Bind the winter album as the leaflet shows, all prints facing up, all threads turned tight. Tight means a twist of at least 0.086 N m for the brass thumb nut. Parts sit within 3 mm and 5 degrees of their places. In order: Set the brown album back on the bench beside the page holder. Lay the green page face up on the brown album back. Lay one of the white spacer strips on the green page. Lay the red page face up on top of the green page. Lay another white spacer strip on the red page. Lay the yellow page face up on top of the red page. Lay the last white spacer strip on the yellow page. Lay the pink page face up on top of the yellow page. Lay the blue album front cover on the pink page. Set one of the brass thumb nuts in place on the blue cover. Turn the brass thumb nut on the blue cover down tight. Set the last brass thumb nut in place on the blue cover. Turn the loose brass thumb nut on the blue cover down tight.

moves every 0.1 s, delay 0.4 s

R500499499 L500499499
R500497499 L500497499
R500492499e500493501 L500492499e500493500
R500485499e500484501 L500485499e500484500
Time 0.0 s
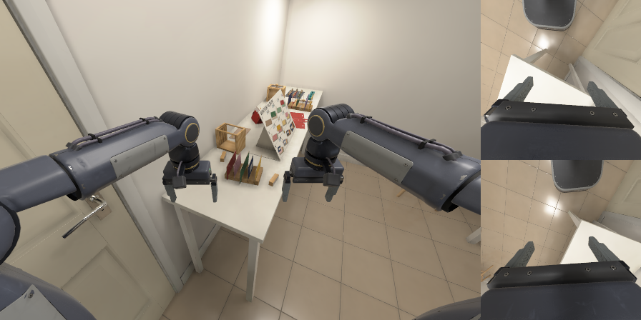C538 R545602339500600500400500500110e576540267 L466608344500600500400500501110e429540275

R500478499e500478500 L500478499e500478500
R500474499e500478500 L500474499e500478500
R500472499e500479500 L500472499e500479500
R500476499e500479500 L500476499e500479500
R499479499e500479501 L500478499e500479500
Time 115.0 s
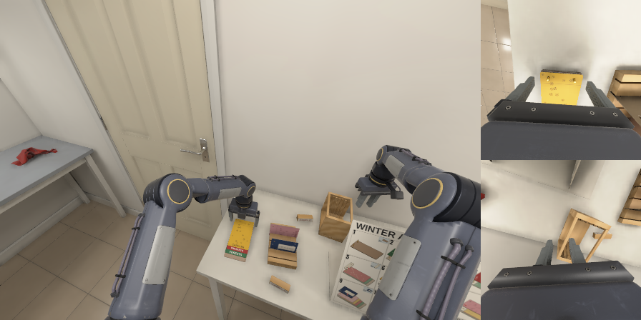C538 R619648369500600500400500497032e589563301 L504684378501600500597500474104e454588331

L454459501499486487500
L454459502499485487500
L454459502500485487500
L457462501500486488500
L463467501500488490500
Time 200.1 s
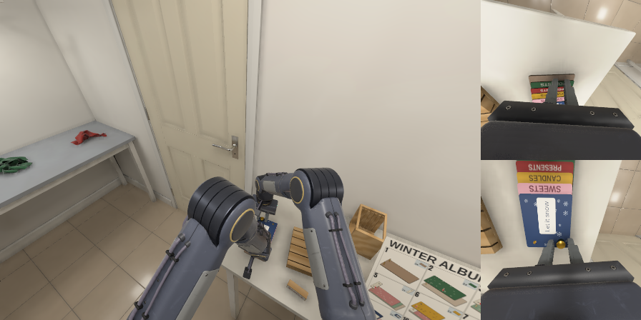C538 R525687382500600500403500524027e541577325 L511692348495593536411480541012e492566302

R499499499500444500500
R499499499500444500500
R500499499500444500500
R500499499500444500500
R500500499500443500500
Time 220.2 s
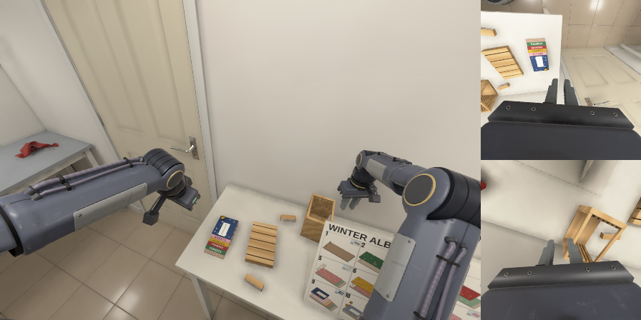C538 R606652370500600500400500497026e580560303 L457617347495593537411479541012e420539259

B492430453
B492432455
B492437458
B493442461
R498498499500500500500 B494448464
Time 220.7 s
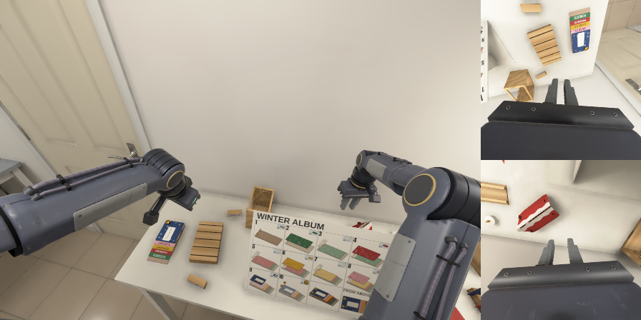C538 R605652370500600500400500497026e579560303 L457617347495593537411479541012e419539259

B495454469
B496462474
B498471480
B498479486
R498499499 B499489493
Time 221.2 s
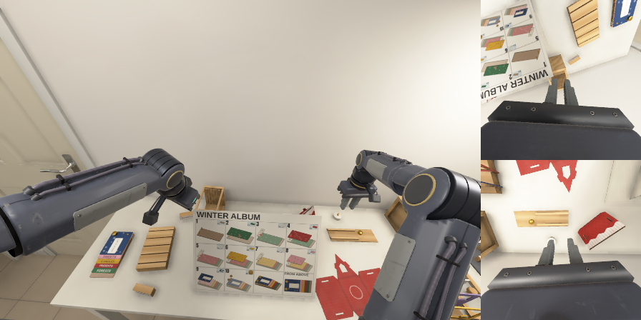C538 R605652370500600500400500497026e581560303 L456617347495593537411478541012e420539259

hold
hold
hold
hold
hold
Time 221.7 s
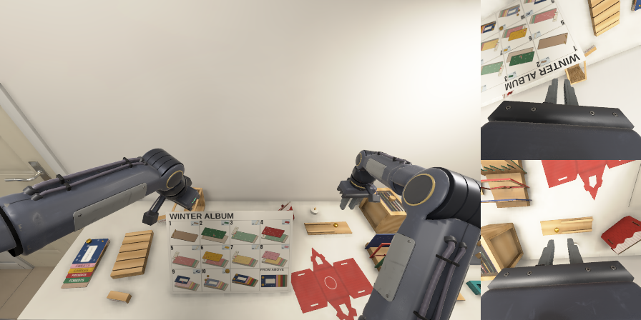C538 R605652370500600500400500497026e583560302 L456617348494593537411478541012e422539260

hold
hold
R504516505
R508534510
R510546513
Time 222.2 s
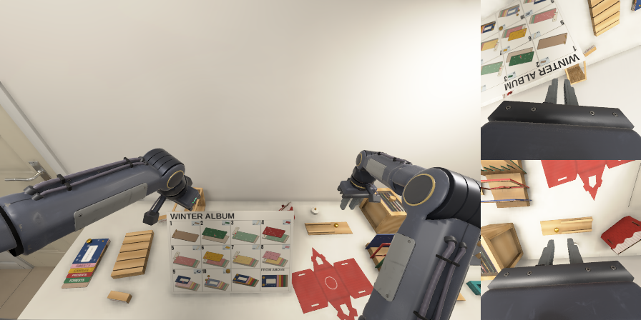C538 R605652370500600500400500497026e584560302 L457617348495593537411478541012e423539260

R509546512
R507543508
R504535504
R501525502
R500516500
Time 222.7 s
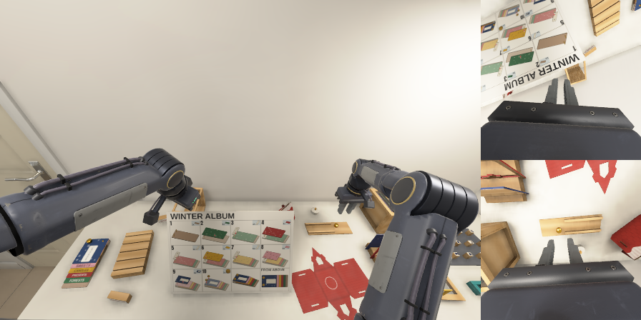C538 R608664374500600500400500497026e586568308 L457617348495593537411479541012e423539260

R499507499
hold
hold
hold
R500499499
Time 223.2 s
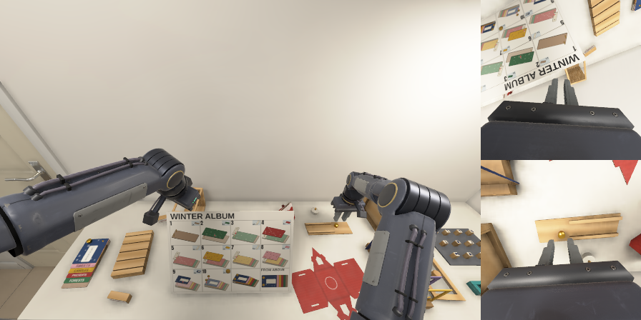C538 R610681377500600500400500497026e589579315 L457617347495593537411479541012e423539260

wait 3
R499513499
R499525498
R500525498
R500516499
R500507499
R499504499500500500474
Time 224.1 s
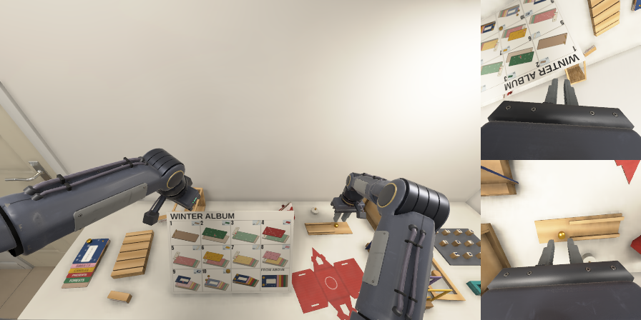C538 R610684377500600500400500497026e589580316 L457617348495593537411479541012e423539260

hold
hold
R499504499500501499500
hold
hold
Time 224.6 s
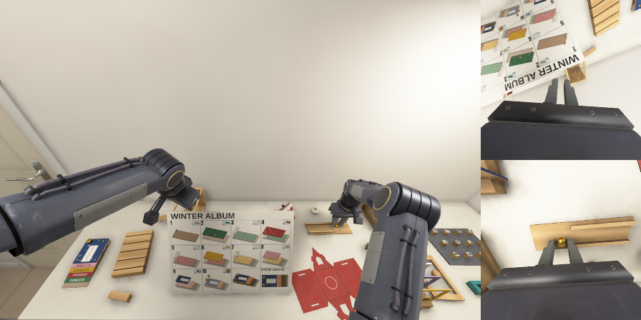C538 R611690377500600500400500497026e590584318 L457617348495593537411479541012e424539260

hold
hold
R501502498
R501500498500500499510
R501499498500500499509
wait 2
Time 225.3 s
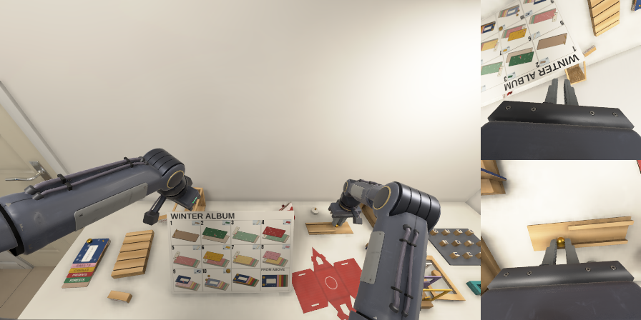C538 R610690377500600501400500498016e590584318 L457617348495593537411479541012e424539260

R499499499500499500500
R499499499500494500500
R499498499500488500500
R499498499500485500500
R499498499500485500500
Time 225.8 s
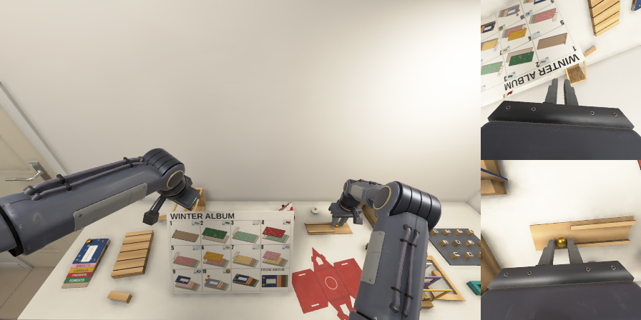C538 R610690377500600501400500497025e590584317 L457617348495593537411479541012e423539260

R499499500500485500500
R500499499500485499500
R500499499500486499500
R499499499500486500500
R500502499500491500500
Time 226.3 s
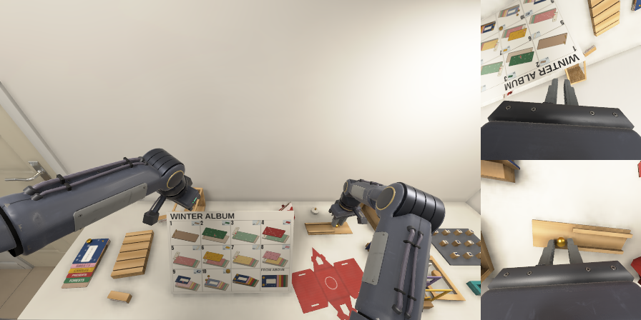C538 R610690376500600500402500478025e591584317 L457617347495593537411479541012e423539260

R499505499
hold
R499501500
hold
R499499499500500500475
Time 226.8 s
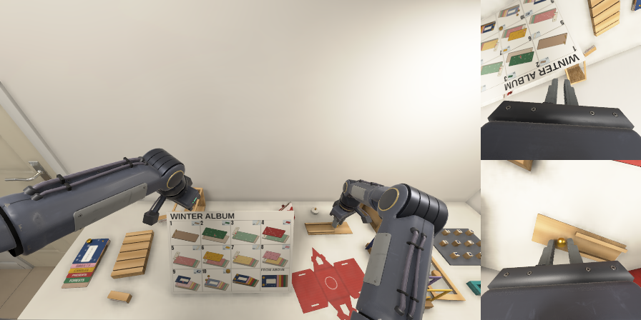C538 R610691376500600500411500455025e592584316 L457617347495593537411479541012e423539260

hold
hold
hold
hold
hold
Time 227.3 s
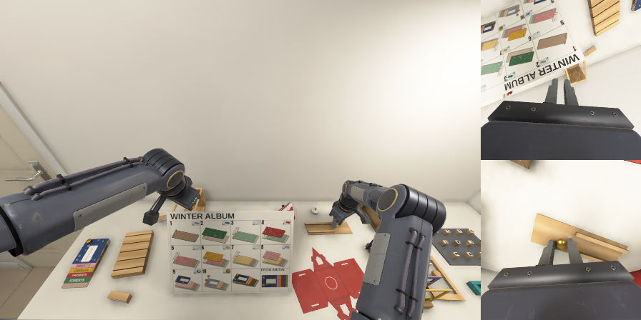C538 R610692377500600500411500455024e592585317 L457617347495593537411479541012e423539260

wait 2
R495476499500499500500 L516507490
R487454499500497500500 L533515480
R469449499500493500500 L544520473
R452458498500488500500 L548523470
R442464499500486500500 L551524470
R439466499500485500500 L553524469
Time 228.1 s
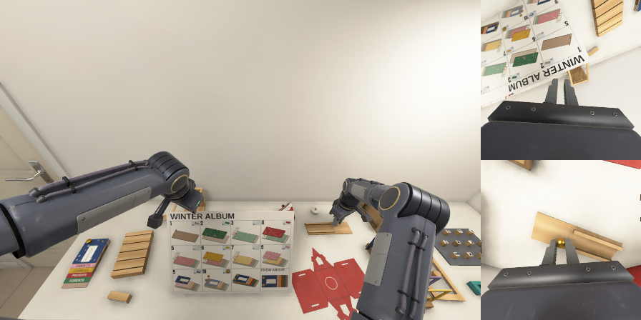C538 R609689376500600500411500455017e592583315 L459618346495593537411479541012e424539260

R439468498499485500500 L552524469
R439468498499485500500 L552525469
R439468498500485500500 L549529470499500499500
R439468499500485501500 L544533473
R439468499500485501500 L533539480
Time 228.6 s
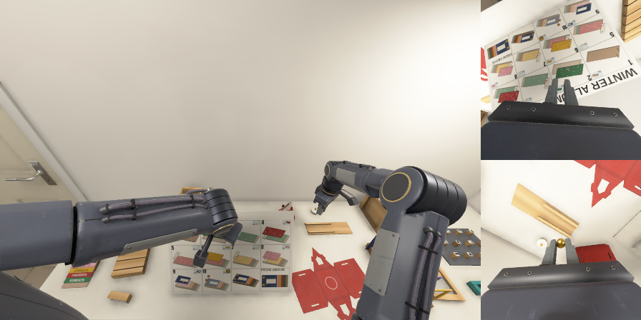C538 R582665376501600500424501435017e582566310 L487631330494593537412478541012e433538268

R441469499500485500500 L520541488
R448472498500487500500 L508534494
R457477498500490500500 L502522497
R471485499500493500500 L500509499
R481490499500495500500 L499502499
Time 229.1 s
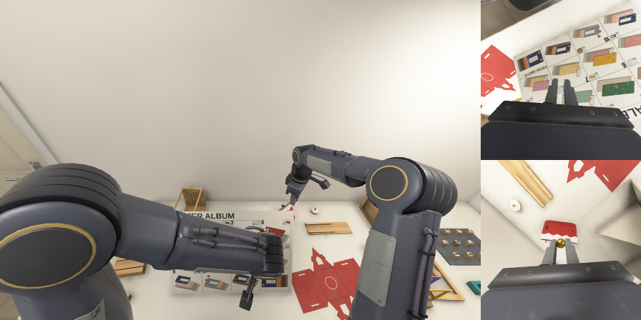C538 R550648376500600500444500417017e570558307 L510649317494593537411479541012e457539279

R490495499
hold
hold
hold
R500499499
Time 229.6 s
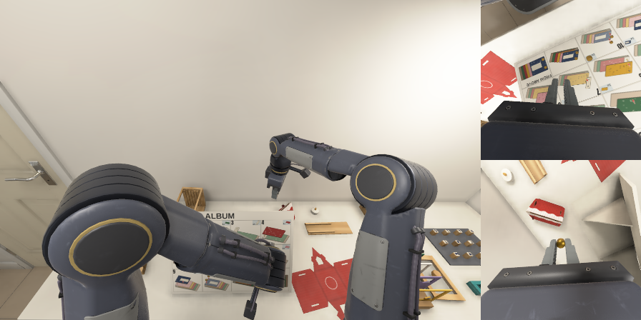C538 R533639376500600500458500409017e562556307 L511658316495593536411479541012e467542282

hold
L500500499 B500505503
B501513509
B502523515
B503532521
B503540526
B503547532
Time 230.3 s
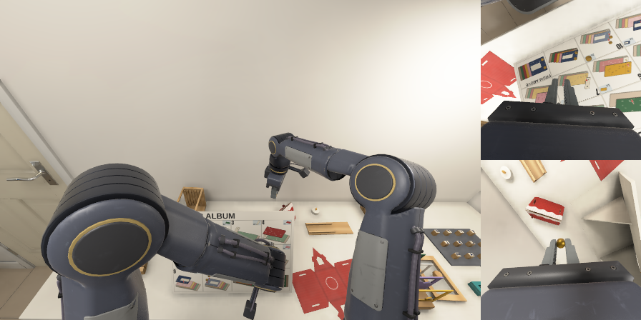C538 R533639376500600500457500410017e562556307 L511658316495593536411479541012e466542282

B504555537
B504560540
B504564543
B503569546
B503570547
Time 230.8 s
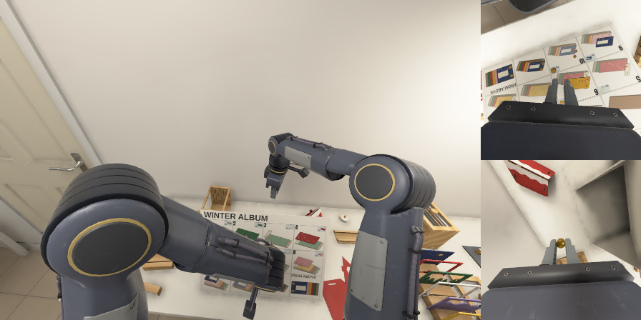C538 R533639376500600500457500410017e565556306 L510658316495593536411479541012e469542282

B504572548
B504571548
B504567546
B504566545
B504561541
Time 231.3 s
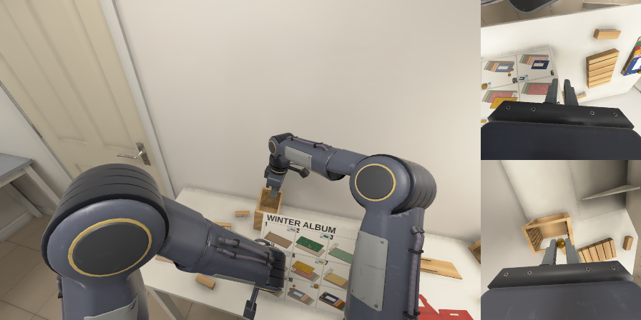C538 R533639376500600500457500410017e567556305 L511658316495593536411479541012e471542282

B503555536
B503549533
B503540527
B503533522
B502525516
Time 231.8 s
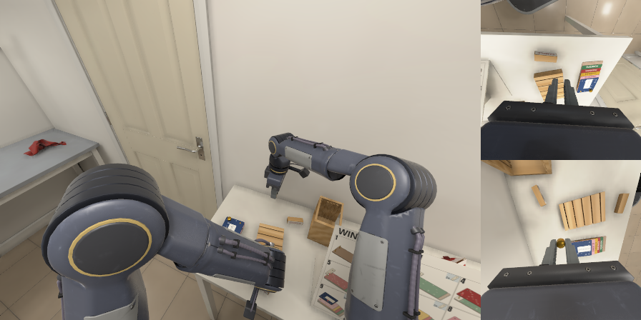C538 R533639376500600500457500410017e566556306 L511658316495593536411479541012e471542281

B501515510
hold
hold
hold
hold
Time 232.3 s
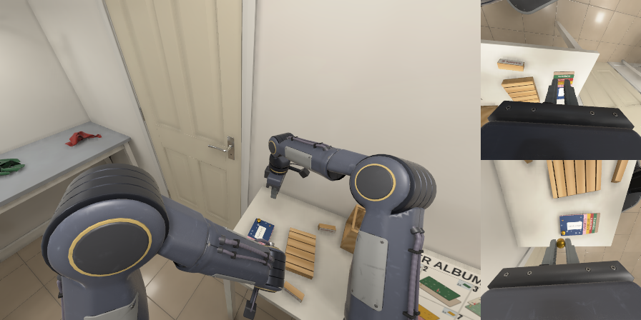C538 R533639376501600500457500410017e564556307 L511658316495593536411479541012e468542281

hold
hold
hold
R499502499 L499502502
R499518499 L498513518
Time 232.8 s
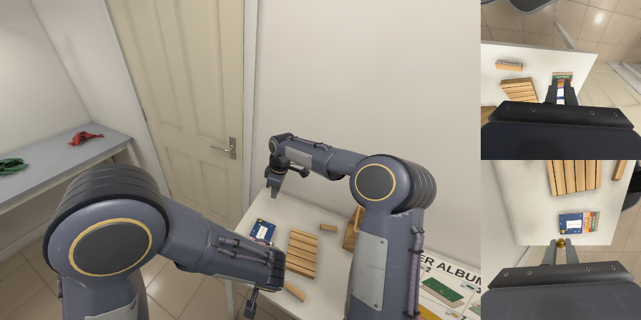C538 R533639376500600500457500410017e562556307 L511658316495593536411479541012e466542282

R498537499 L497525536
R497552500 L497535549
R497556500 L497537551
R496557498 L496539545
R496554498 L496538534
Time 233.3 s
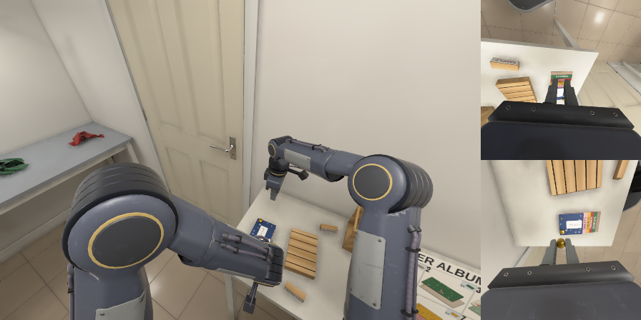C538 R533642377500600500457500410017e562557309 L511660319495593536411479541012e468543284

R497547499500499500500 L497532522
R498537499 L498522512
R498524499 L499509504
R498515498
R499507499 L500499499
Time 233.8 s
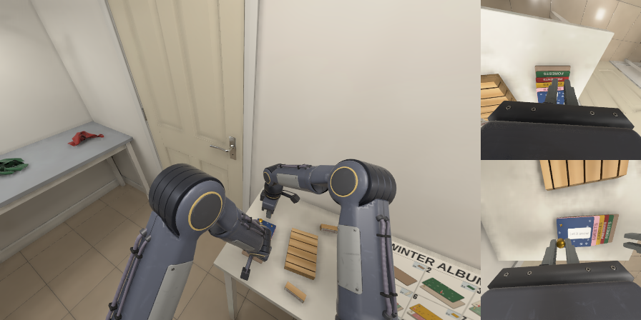C538 R531674376500600500458500409017e559567318 L509681344495593536411479541012e479557301

L500500499500499500500
hold
L499499499
hold
hold
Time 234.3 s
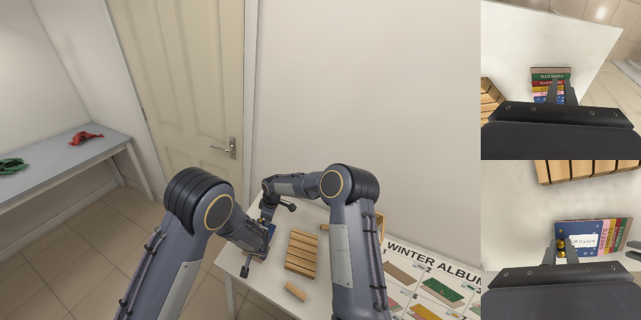C538 R531684376500600500458500409017e557574323 L509685346495593536411479541012e483561303

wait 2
L500506499500501500500
L500511499501503500500
L500512499501503500500
L500509499500502500500
L500505499
R499499499
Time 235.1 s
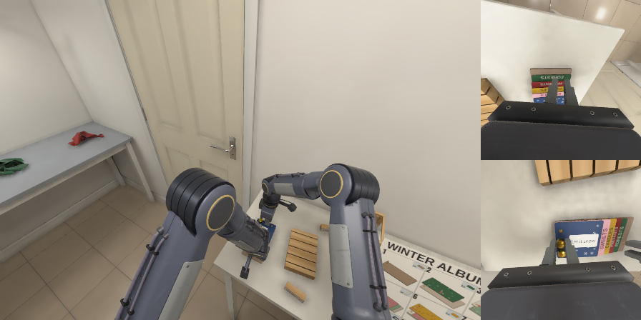C538 R531684376500600500458500409017e558574323 L509687346495593536412479542012e483561304

hold
hold
L500500499
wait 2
L499500499
hold
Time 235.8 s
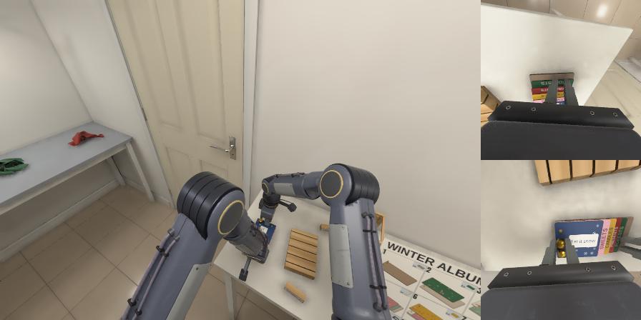C538 R531684376500600500458500409017e557574323 L509691346496593536413479544012e487564304

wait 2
R508501494501503500500
R515502490501505500500 L500501500
R513501492
hold
L499500499
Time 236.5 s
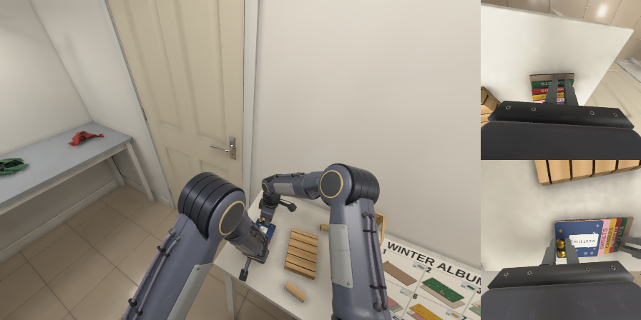C538 R531684376500600500458500409017e557574323 L509691346496593536413479544012e487564304

L499501499
hold
L499501499
R499500499
R499501499
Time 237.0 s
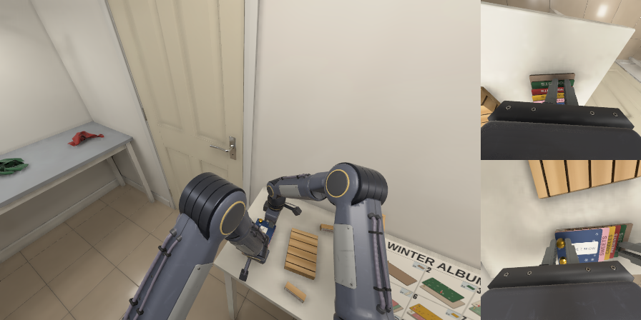C538 R535685374500600501454501411017e560572322 L509691346496593536413479544012e488565304

R500503499 L499501499
R500504499
R500505499
L499502499
R499499499
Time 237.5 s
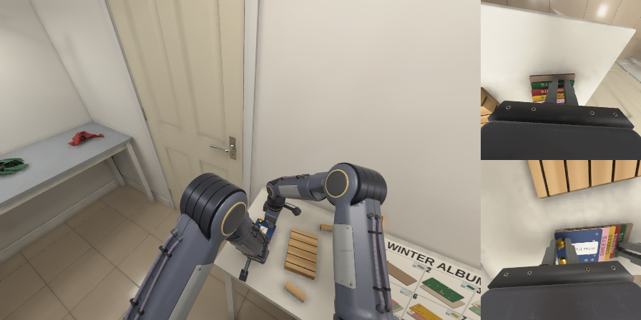C538 R535685374500600501454501411017e560573322 L509692346496593537413479544012e488565304

L499501499
hold
hold
hold
hold
R499499499500521500500
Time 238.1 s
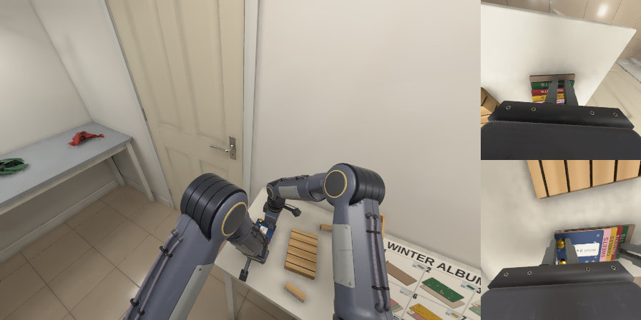C538 R535687374500600500454500411017e559573323 L509692346496593537413479544012e488565304

R499499499500542501500
R499499499500552501500
R499499499500552500500
R499499499499551500500
R499499499499552500500
R500499499500552500500
R500499499500551500500
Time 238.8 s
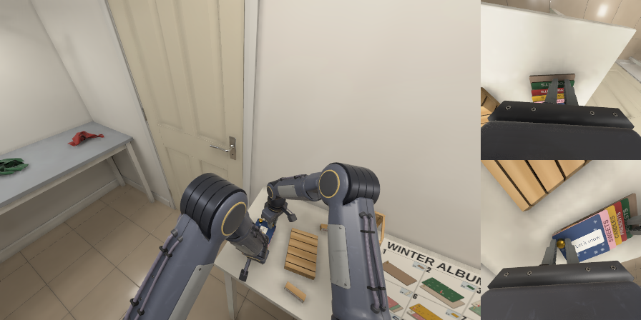C538 R535687374500600501418500443017e555572322 L509692346496593537413479544012e488565304

R500499499500552500500
R499499499500551500500
R499499499500551500500
R499499499500552500500 L499502499
R499499499500552500500
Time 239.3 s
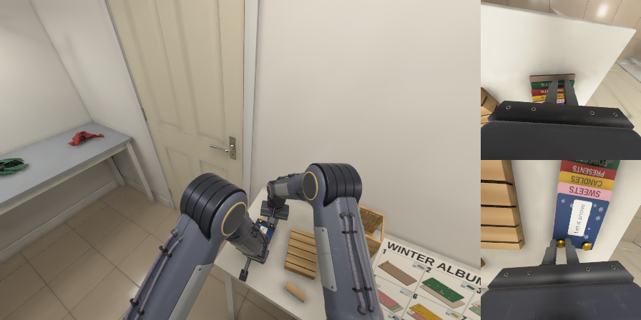C538 R535687374500600500406500533017e545571321 L509692346496593537413479544012e488565304

R500499499500551500500 L499501499
R500499499500552500500
R500499499500551500510
R500499499500552499500
R500499499500549499500
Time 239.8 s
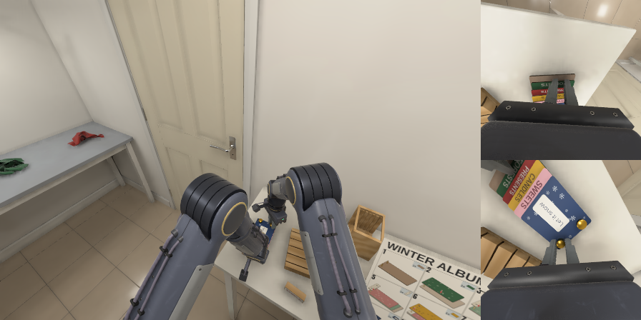C538 R535687374500600500471500596017e536571320 L509692346496593537413479544011e488565304

R499499499500531500500
R500499499500511500500
hold
R500500499 L499502499
hold
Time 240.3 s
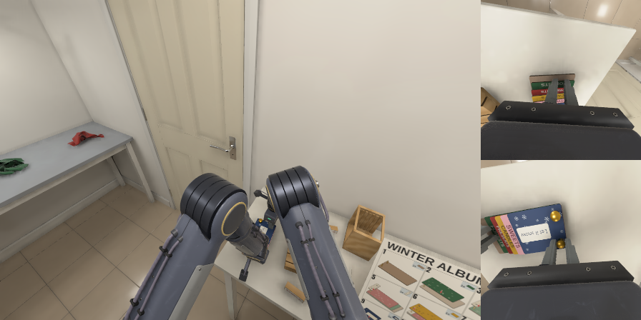C538 R535687374500600500560500580017e525573319 L509692346496593537413479544012e488565304

hold
L499501499
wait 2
R500499499500478500500
R500499499500456500500
R500499500500446500500
R500499500500446500500
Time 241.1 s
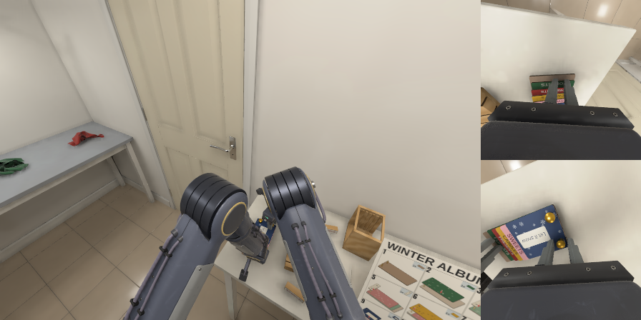C538 R535687374500600500567500574027e524573318 L509692346496593537413479544012e488565304

R499499499500446500500
R499499499501446500500
R500499499500446500500
R500499499500447500500 L499502499
R499499499500446500500
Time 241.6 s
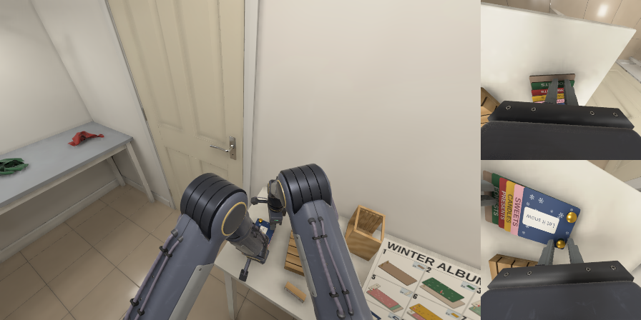C538 R535687374500600500504500600027e532571320 L509692346496593537413479544012e488565304

R499499499500447500500 L499501499
R500499499500446500500
R500500499500447500500
R499500499500447500500
R499499499500445500500
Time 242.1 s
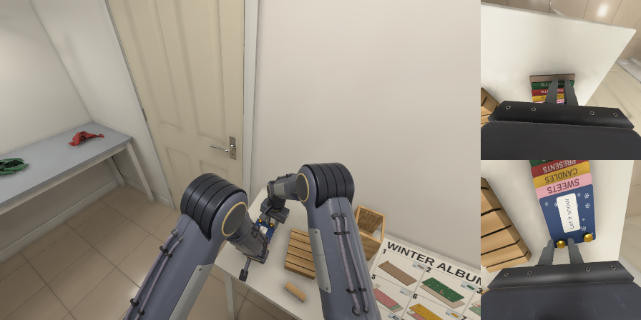C538 R535687374500600500413500549027e542570321 L509692346496593537413479544012e488565304

R500499499500445500500
R500499499500445500500
R499499499500446500500
R499499499501446500500
R500500499501446500500
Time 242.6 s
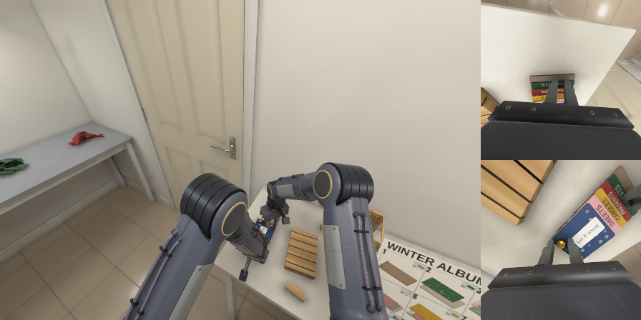C538 R535687374500600500411500455027e553572322 L509692346496593537413479544012e488565304

R500500499500446500500
R499500499500445500500
R499499499500447500500
R499499499500446499500
R500499499501446500473
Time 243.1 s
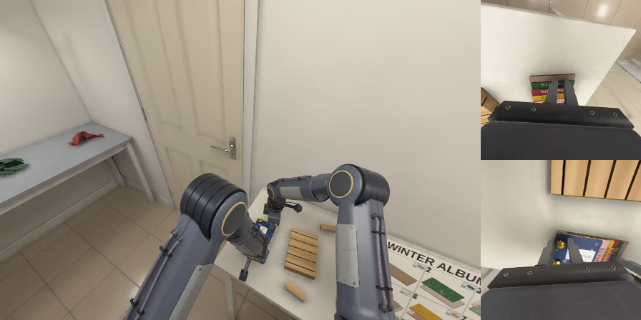C538 R535687374500600500489500401027e562575323 L509692346496593537413479544012e488565304

R500499499501446500500
R500499499500454500500
R499500499500490500500
R499500499500530500500 L499502499
R499500499500551500500
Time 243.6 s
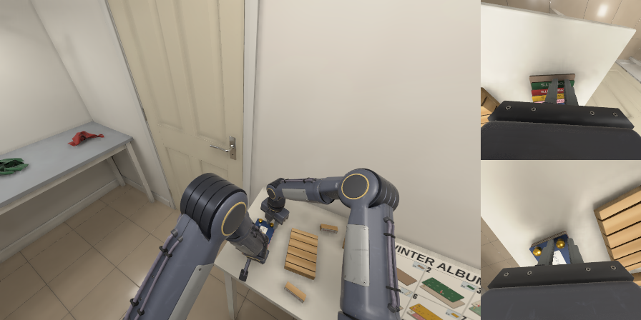C538 R535687374500600500577500436025e570579323 L509692346496593537413479544012e488565304

R499500499500555500500 L499501499
R498500499500554500500
R498500499500554500500
R498500499500554500500
R498500499500554500500
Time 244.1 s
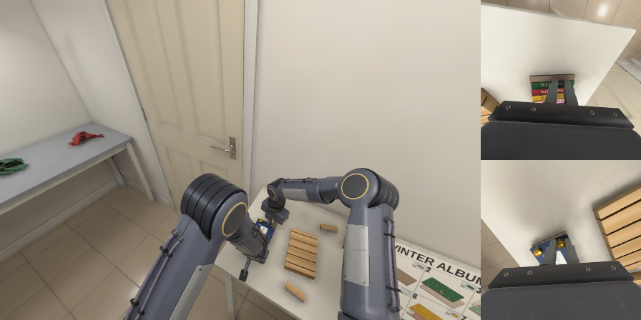C538 R535687374500600500561500421017e570579323 L509692346496593537413479544012e488565304

R498500499500554500500
R498500500500555500500
R499500500500554501500
R499500500500554501500
R499500499500554500500 L499502499
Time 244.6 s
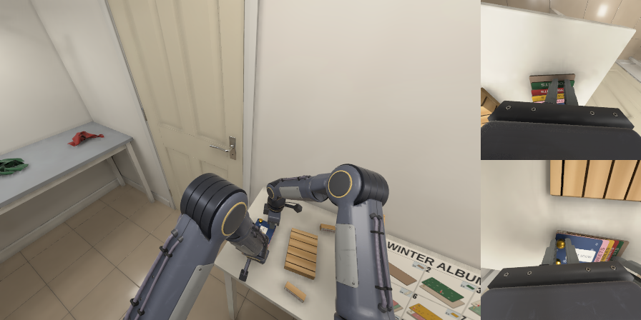C538 R535687374500600500468500405017e562574323 L509692346496593537413479544012e488565304

R499500500500554500500
R499500500500554500500
R499500500500553500500 L499501499
R499500500500555500500
R500500500500554500500
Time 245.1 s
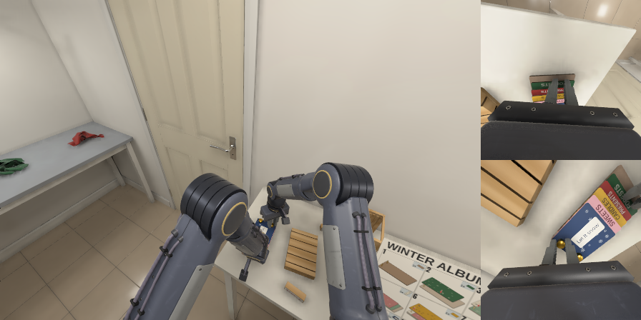C538 R535687374500600500403500475017e553572322 L509692346496593537413479544012e488565304

R500500500500553500500
R500500499500554500500 L499502499
R500500499500554499500
R500500499500554499500 L499501499
R500500499500555500500
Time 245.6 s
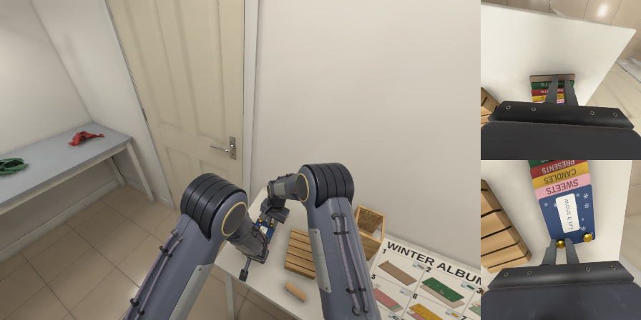C538 R535687374499600500426500567017e542570321 L509692346496593537413479544012e488565304

R500500499500553500510
R500500499500554500500
R500500499500550500500
R500500499500532499500
R500500499500511499500 L499502499
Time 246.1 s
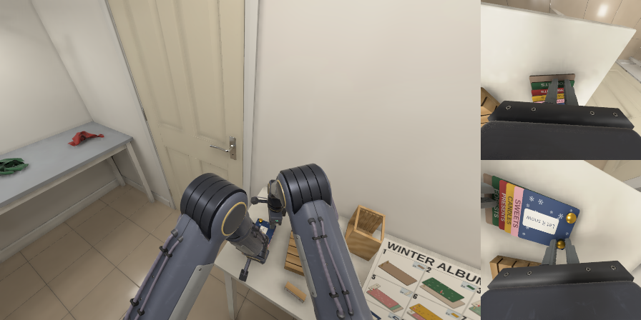C538 R535687374499600500516500599017e532571319 L509692346496593537413479544012e488565304

R499499499500502500500
hold
L499501499
hold
hold
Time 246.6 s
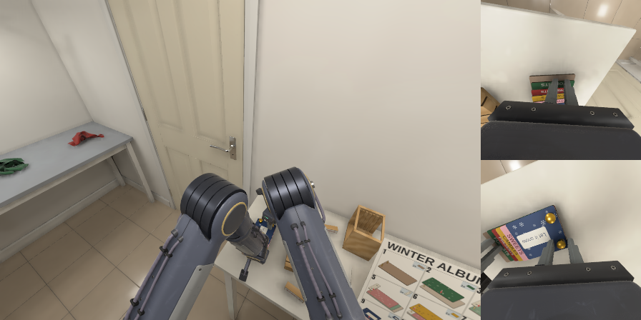C538 R535687374500600500567500574027e524573318 L509692346496593537413479544012e489565304

R500499499500478500500
R500499499500456500500
R500500499500446500500
R500499499500446500500 L499502499
R500499500500446500500
R500499500501446500500
R500500499500446500500 L499501499
